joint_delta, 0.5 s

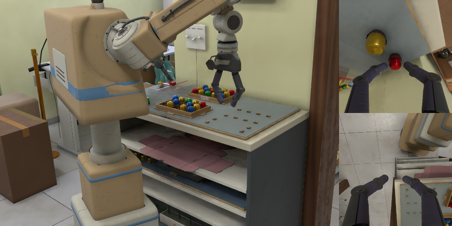R joints 131 38 -118 127 -70 24 71, 316 -259 183, 0 0 -100, -26 96 0, 30, tips 0 -24 146, 0 23 146. L joints 90 61 -120 53 -31 25 -8, 526 570 43, 52 -15 -84, 29 96 0, 35, tips 0 26 146, 0 -25 146. Torso joints 551. Base. Camera -338 -1240 550, 40 86 -32, 90 -44 -4

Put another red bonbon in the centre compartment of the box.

R500500500500500500500501t500501500i500500500 L502501501504498497501490t500494500i500504500 B500500500
